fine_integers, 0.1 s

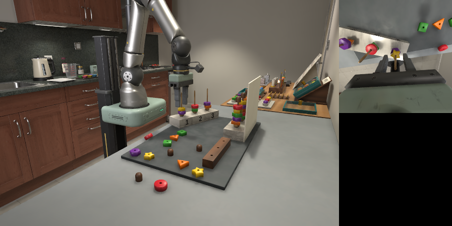R 381 -115 103, 0 0 -100, -13 -99 0, 42. Base. Camera 761 -892 314, -47 84 -28, 87 49 -2
38106,-11486,10323,31328,-2033,73,4207,0,0,0

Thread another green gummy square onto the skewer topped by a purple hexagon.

38220,-11747,13823,31335,-2024,56,4207,-1,-1,0
